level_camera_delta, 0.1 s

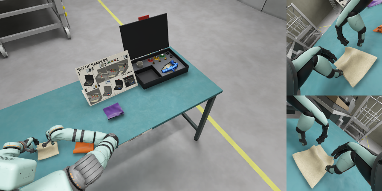R -572 1101 604, -21 97 -13, -64 -3 77, 34, tips 12 16 104, 18 62 105, 4 62 105. L -648 1101 562, 13 99 3, 18 1 -98, 33, tips 12 -17 105, 18 -62 105, 3 -62 105. Base. Camera 1180, 0 75 66, 100 0 0

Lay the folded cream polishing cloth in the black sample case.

R509502478503506498501t500501500i500500500m500500500 L505502483503504497499t500500500i500500500m500500500 B500500500
